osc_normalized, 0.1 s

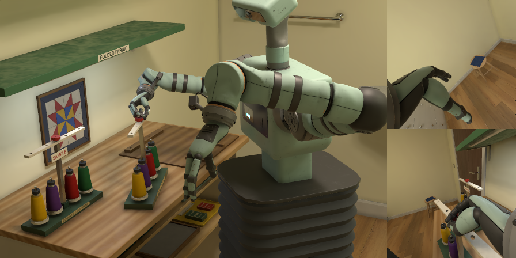R 310 -431 283, -15 81 -56, 98 19 1, 0, tips 9 38 99, 16 36 97, 6 37 58. L 406 524 471, 0 0 -100, -71 -71 0, 81, tips 13 10 103, 18 -89 104, 3 -90 105. Base. Camera 704 1481 948, -27 -90 -34, -95 30 -3

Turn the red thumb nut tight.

[0.001, -0.003, -0.001, 0.000, 0.000, 0.000, 1.00, -0.007, 0.003, 0.004, -0.001, -0.001, 0.010, 0.000, 0.000, -0.010, 0.001, -0.003, 0.001, 0.000, 0.000, 0.000, -1.00, 0.000, 0.000, 0.000, 0.000, 0.000, 0.000, 0.000, 0.000, 0.000, 0.000, 0.000, 0.000]
